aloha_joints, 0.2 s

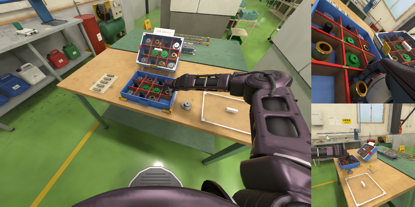R joints 92 34 -118 88 53 -28 51, 603 -79 38, 13 2 -99, 85 52 12, 35, tips 12 15 104, 20 62 105, 5 63 105, -9 35 48, -18 35 43. Torso joints 633. Base. Head 0 52. Camera 127 -2 527, 62 0 -79, 0 -100 0
[1.607, 0.587, -2.062, 1.540, 0.917, -0.485, 0.896, 0.43, 0.012, 0.015, 0.104, 0.020, 0.062, 0.105, 0.005, 0.063, 0.105, -0.009, 0.035, 0.048, -0.018, 0.035, 0.043, 0.633, 0.000, 0.000, 0.000, 0.000, 0.907]

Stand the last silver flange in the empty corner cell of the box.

[1.607, 0.588, -2.062, 1.540, 0.917, -0.485, 0.896, 0.44, 0.012, 0.015, 0.105, 0.020, 0.064, 0.105, 0.005, 0.062, 0.105, -0.009, 0.034, 0.050, -0.018, 0.033, 0.047, 0.633, 0.000, 0.000, 0.000, 0.000, 0.905]
